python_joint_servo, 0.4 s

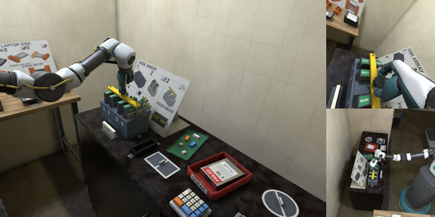R joints 60 26 50 39 -84 -43, 644 -414 201, 0 0 -100, 87 48 0, 32, tips 15 23 124, 24 70 125, 7 71 125, -10 40 66, -21 39 59. Torso joints 381. Base. Camera -210 -887 638, 84 26 -48, 32 -95 6
arm.servo_j([1.054, 0.447, 0.876, 0.689, -1.473, -0.745])
arm.gripper.move(0.032)
arm.move_thumb(0.015, 0.023, 0.124)
arm.move_index(0.024, 0.070, 0.125)
arm.move_middle(0.007, 0.071, 0.125)
arm.move_ring(-0.010, 0.040, 0.066)
arm.move_little(-0.021, 0.039, 0.059)
torso.move(0.381)
base.move(0.000, 0.000, 0.000)

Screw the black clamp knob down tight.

arm.servo_j([0.866, 0.355, 1.183, 0.247, -1.403, 0.020])
arm.gripper.move(0.013)
arm.move_thumb(0.018, 0.057, 0.112)
arm.move_index(0.022, 0.053, 0.120)
arm.move_middle(0.005, 0.053, 0.119)
arm.move_ring(-0.010, 0.040, 0.062)
arm.move_little(-0.021, 0.039, 0.056)
